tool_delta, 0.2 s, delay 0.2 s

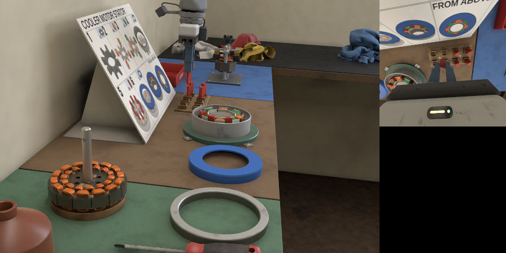R 11 267 1208, -1 100 1, 17 0 99, 14. Camera 382, 2 34 94, 100 -5 0

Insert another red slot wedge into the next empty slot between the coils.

R466456491500499553494
